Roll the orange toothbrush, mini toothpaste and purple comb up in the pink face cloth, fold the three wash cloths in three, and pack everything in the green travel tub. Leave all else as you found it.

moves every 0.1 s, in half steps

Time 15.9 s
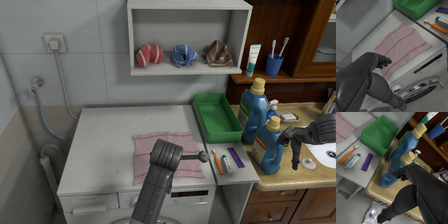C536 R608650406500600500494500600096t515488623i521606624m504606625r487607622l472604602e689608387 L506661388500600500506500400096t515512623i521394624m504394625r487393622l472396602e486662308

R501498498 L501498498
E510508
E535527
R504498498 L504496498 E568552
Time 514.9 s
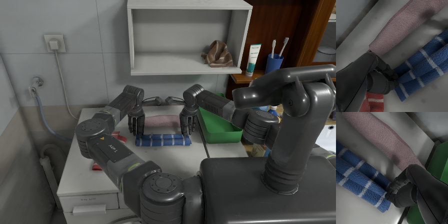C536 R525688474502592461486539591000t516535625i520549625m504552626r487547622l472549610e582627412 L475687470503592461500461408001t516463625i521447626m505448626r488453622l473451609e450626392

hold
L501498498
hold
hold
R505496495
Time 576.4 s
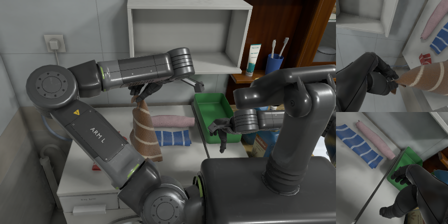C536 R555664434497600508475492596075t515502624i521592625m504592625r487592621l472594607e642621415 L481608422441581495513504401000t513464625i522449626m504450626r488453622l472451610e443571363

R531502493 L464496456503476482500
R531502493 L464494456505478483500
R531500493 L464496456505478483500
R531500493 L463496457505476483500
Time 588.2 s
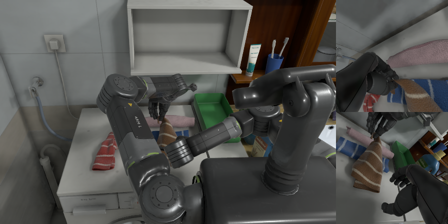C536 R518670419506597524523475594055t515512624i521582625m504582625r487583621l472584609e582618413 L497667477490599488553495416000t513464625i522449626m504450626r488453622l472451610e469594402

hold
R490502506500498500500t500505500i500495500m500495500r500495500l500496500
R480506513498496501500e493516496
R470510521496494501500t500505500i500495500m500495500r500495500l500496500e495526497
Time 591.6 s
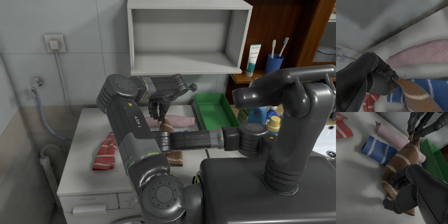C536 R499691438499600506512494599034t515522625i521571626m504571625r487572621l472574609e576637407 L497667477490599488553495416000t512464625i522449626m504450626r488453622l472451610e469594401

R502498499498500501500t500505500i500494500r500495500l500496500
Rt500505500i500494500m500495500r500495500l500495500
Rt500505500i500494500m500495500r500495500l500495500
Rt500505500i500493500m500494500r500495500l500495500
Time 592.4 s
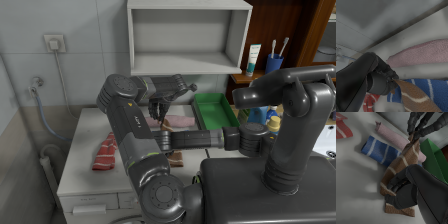C536 R499691438498600505512495599010t515534625i521558626m504560626r487560622l472562610e577637407 L497667477490599488553495416000t512464625i522449626m504450626r488453622l472451610e469594401

Rt500505500i500492499m500494499r500495500l501494500
Rt500505499i500493499m500494499r500495500l500494500
Rt500506499i500492498m500494499r500495500l500494500
Ri500492498m500494500r500495500l500494500
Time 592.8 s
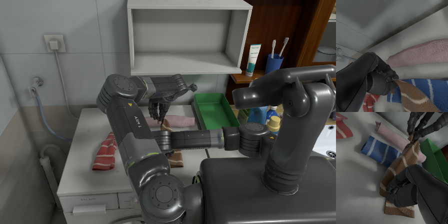C536 R499691438498600505512495599000t516538624i521552626m504554626r487554622l472554610e577637407 L497667477490599488553495416000t512464625i522449626m504450626r488453622l472451610e469594401

Rt499504500m500494500r500495500l500494500
Rt499504500m500494499r500495500
Rt500505500m500494499r500495500
Rt500507500
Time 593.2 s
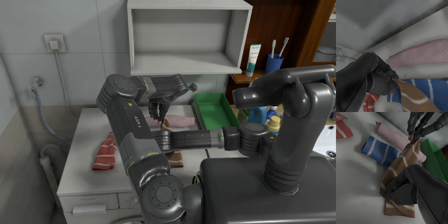C536 R499691438498600505512495599000t515540625i522549625m504549626r487548622l472549610e577637407 L497667477490599488553495416000t512464625i522449626m504450626r488453622l472451610e469594401

hold
Rt501506498
Rt502518494i498490496m500495498
Rt503526489i498485494m501493496
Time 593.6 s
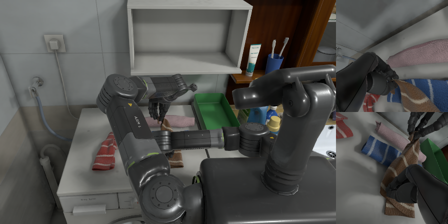C536 R499691438498600505512495599000t514544625i521550626m504548626r487547622l472549610e577637407 L497667477490599488553495416000t512464625i522449626m504450626r488453622l472451610e469594401

Rt504527488i498484493m501492496
hold
R502500499
hold
hold
hold
R502500499
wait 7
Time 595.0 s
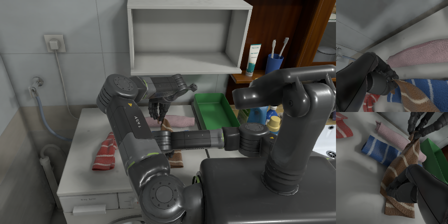C536 R499691438498600505512495599000t513545625i521550626m504548626r487547622l472549610e577637407 L497667477490599488553495416000t512464625i522449626m504450626r488453622l472451610e469594401

R507490498500498500500
R509478496500496500500
R512472495502494501500
R512470495502494501500
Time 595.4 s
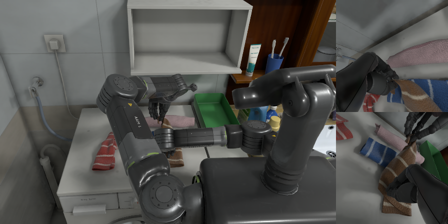C536 R501687437498600506509495599000t513545625i521550626m504548626r487547622l472549610e579635409 L497667477490599488553495416000t512464625i522449626m504450626r488453622l472451610e469594401

R512470495500494500500
R510472494
R505482495500496500500
Rt502498500i501500500m500502499r500504500l500504500
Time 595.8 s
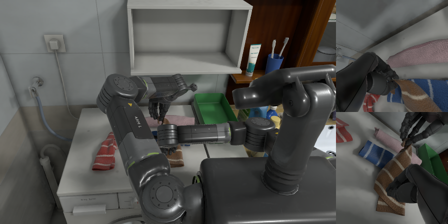C536 R502683436498600505506495600000t513545625i521550626m504548626r487547622l472549610e581633410 L497667477490599488553495416000t512464625i522449626m504450626r488453622l472451610e469594401

R502498499500500500500
hold
Rt500501499
Rt500502499i499498499
hold
Rt501503499i499498499
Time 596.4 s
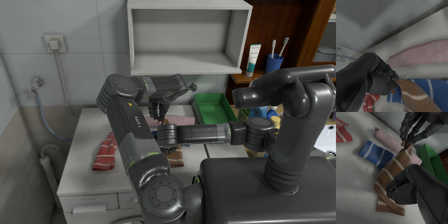C536 R502683436498600505506495600000t514543624i521552626m504550625r487551622l472553610e581633411 L497667477490599488553495416000t512464625i522449626m504450626r488453622l472451610e469594401

hold
Rt501504499i500497499m500499499
hold
hold
Rt501503499
hold
Ri500498499
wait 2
Rt500503498
Rr500501500
Rt500496500i500503501m500505501r500506500l499505500 L501498496
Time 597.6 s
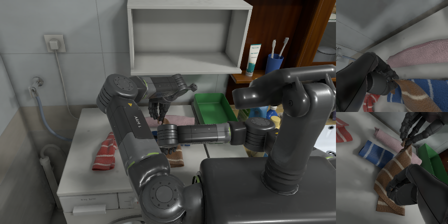C536 R502683436498600505506495600000t514543623i522552626m504550625r487551622l472553610e581633410 L497667477490599488553495416000t512464625i522449626m504450626r488453622l472451610e469594401

R501496498500502500500t500484501i501513502m500511501r500514501l499511501 L502500492
R498496499t500476501i500520501m500521501r500517500l500520500 L503502490
R496496499500504500500i499518500m500515500r500518500l501515500 L503504488
R496496499i499512499m500513500 L504506486
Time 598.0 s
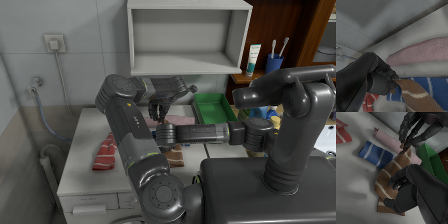C536 R501683437499600505508495600033t514521625i522571627m504569626r487570622l472571610e580633410 L497668475490599488553495416000t512464625i522449626m504450626r488453622l472451610e468594401

R495496497500504500500t500496500i499505499l501506499 L502506484
R497496497 L502506486
R497496497502502501500t501501500i499500499 L504504486
R496496499502502501500l500501500 L504506486
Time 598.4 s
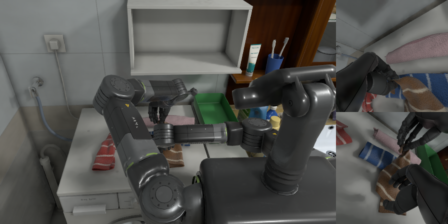C536 R500682436499600506510495599038t515520624i521574626m504573626r487574622l472576609e578633409 L498670472490599488553495416000t513464625i522449626m504450626r488453622l472451610e466594400

R496496499500504500500 L504506486
Rm500500499 L501504490
R499498498 L502502492
hold
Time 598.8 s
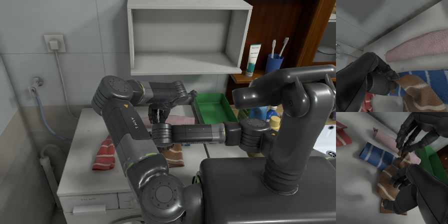C536 R499682436499600505511495599038t515520624i521573625m504573625r487574622l472576609e577633408 L498671471490599488553495416000t513464625i522449626m504450626r488453622l472451610e465595400

L503498497
hold
R502496499
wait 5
R502500499500502500500t500501500r500497500l500497500
R502504501t500508499i500497500m500499500
R499510502t500502500i500498500l500498500
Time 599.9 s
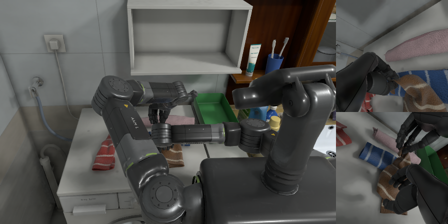C536 R499683437499600505512495599036t515522624i521573625m504573625r487572622l472574609e576633408 L498671471490599488553495416000t513464625i522449626m504450626r488453622l472451610e465595400

R500514506501502498500t500506499i500497500
R500514506t501512498i500493499m500496500
R500514506501502498500t500498500i500499500m500499500
R499516504
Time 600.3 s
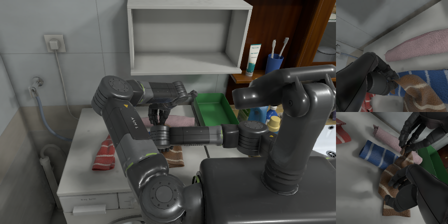C536 R499686438500600505513495599022t516531623i521567625m504570625r487571622l472573609e575635407 L498671471490599488553495416000t513464625i522449626m504450626r488453622l472451610e465595400

R499516502
R502516501i500502500
R504516501
R503512503
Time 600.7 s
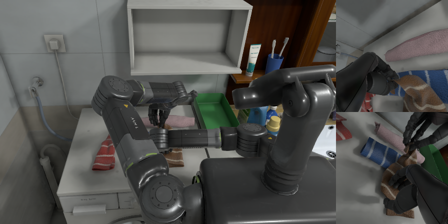C536 R499690439501600505513495599033t515523624i521571625m504571625r487571622l472573609e574637406 L498671471490599488553495416000t513464625i522449626m504450626r488453622l472451610e465595400

R503506505
R501502502m500500501
hold
R502500499i501501501r500501499
hold
Rt500502500i501499500m500497500r500497500l500497500
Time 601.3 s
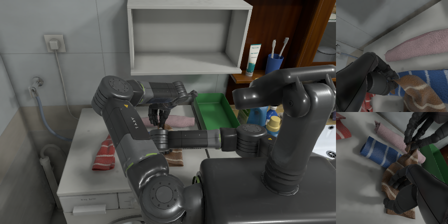C536 R499691440501600506514494599032t515523624i521570625m504570625r487571621l472573609e574637406 L498671471490599488553495416000t513464625i522449626m504450626r488453622l472451610e465595400

Rt500504500i500495500m500495500l500495500
Ri500495500m500495500r500496501
Rt500504500m500495500r500495500l500495500
Rt500503500i500495500m500495500r500495500l500495500
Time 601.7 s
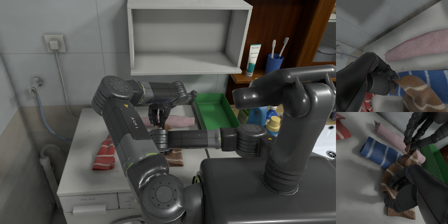C536 R499691440501600506514494599024t515527624i521566626m504566625r487567622l472568609e574637406 L498671471490599488553495416000t513464625i522449626m504450626r488453622l472451610e465595400

Rt500503500i500495500m500495500r500494500l500495500
Rt500503501i500494500m500494500r500495500l500494500
Rt500503501i500494500m500494500r500495500l500494500
Rt500504500i500494500m500494500r500494500l500494500
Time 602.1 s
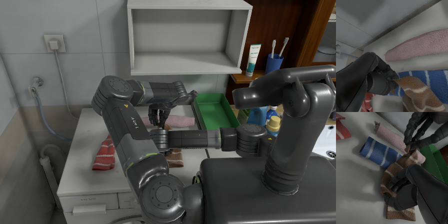C536 R499691440501600506514494599015t515530625i521560626m504560626r487560622l472561609e574637406 L498671471490599488553495416000t513464625i522449626m504450626r488453622l472451610e465595400

Rt500506500i500494500m500494500r500495500l501494500
Rt500507499i500493499m500494499r500494500l501494500
Ri500493499m500494499r500494500l500494500
Rt500507499i500494499m500493499r500494500l500494500
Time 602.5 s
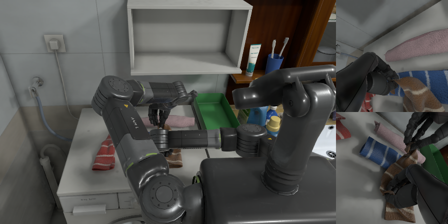C536 R499691440501600506514494599004t515535625i521553625m504555626r487553622l472554609e574637406 L498671471490599488553495416000t512464625i522449626m504450626r488453622l472451610e465595400

Rt500506500i500495500r500494500l500495500
Rt500504500i500495499m500499499
Rt500507498i499497499m500496498
Rt501517494i499491497m501493497
